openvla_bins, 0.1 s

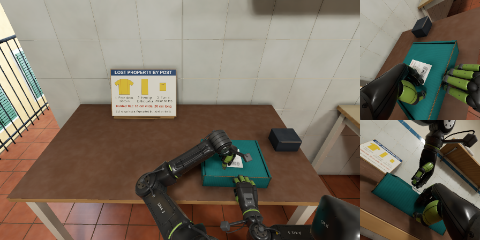R 236 279 835, 0 6 100, 0 -100 6, 25, tips 15 27 124, 21 67 125, 3 68 126, -13 67 121, -28 69 109. L 202 194 860, -6 81 58, -62 42 -66, 17, tips 15 -31 124, 21 -63 125, 4 -63 125, -13 -64 122, -28 -66 109. Base. Camera 1572, -1 -80 -60

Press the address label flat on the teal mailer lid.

128 128 128 128 128 128 67 128 128 128 128 128 128 129 127 128 128 128 128 128 128 128 133 122 135 128 129 128 46 128 128 128 128 128 128 128 128 128 128 128 128 128 128 128 128 128 128
